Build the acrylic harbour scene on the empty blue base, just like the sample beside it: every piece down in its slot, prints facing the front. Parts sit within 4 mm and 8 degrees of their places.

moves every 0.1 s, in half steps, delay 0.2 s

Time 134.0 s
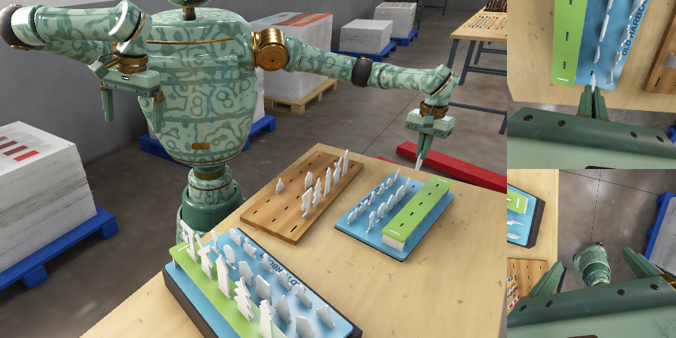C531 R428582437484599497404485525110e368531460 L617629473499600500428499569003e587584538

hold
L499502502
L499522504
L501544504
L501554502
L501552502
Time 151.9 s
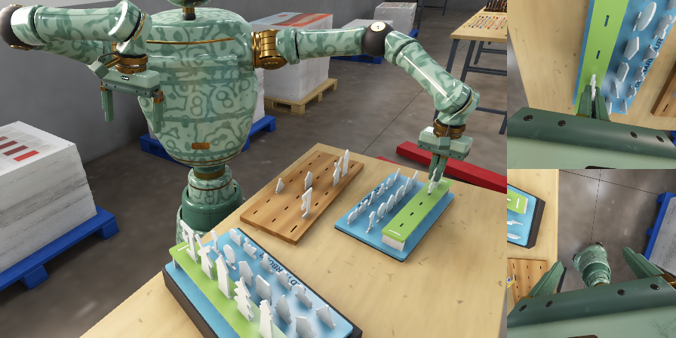C531 R428582437484599497404485525110e368531460 L616632448499600500427499569003e586553509

L500508500499500498500
L501510502
L501510502
L500508500
hold
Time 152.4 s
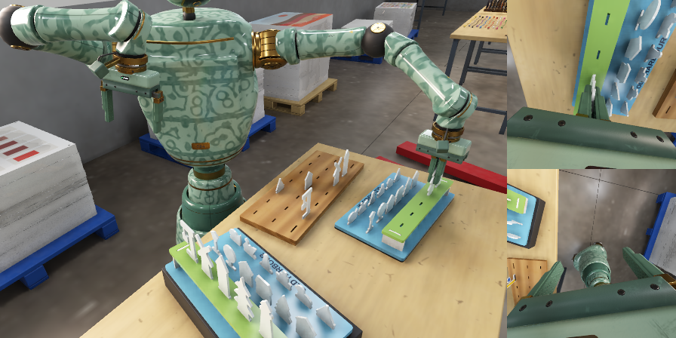C531 R428582437484599497404485525110e368531460 L616634448500600500427500569003e586553509

hold
L500498500500500500510
L500500500500500500505
L500498500
L501484502
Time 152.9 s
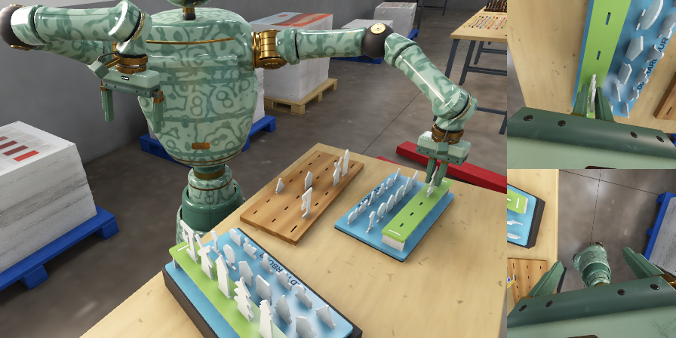C531 R428582437484599497404485525110e368531460 L616635448499600500427499569013e586553508

L499468502500500500515
L499448502
L499428502500498500500
L492412509e507484529
L482408518500496500500e509490543
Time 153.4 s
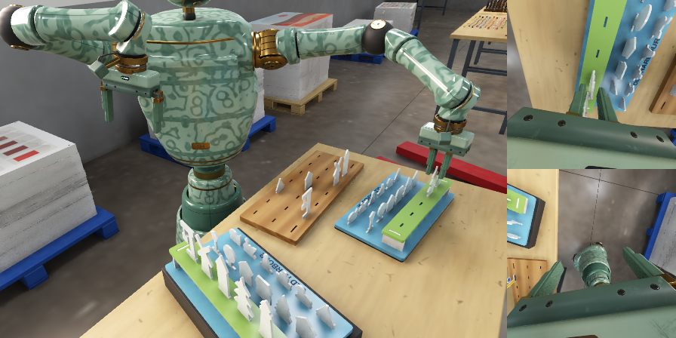C531 R428582437484599497404485525110e368531460 L616627448499600500427500569022e586552510

L460434541502494501500e515524571
L434472566503494503500
L417496573503496503500e511640578
L413502572502496501500e495634560
L418504575502494499500e487590556
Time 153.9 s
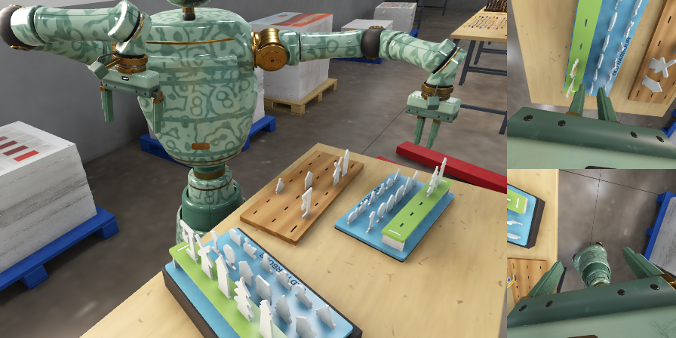C531 R428582437484599497404485525110e368531460 L606610458499600500425499566022e590558527

L419504578502494499500e488546564
L419508578502494501500e489516568
L418514577505494503500e489502568
L421528572505494503500e484510565
L426544568
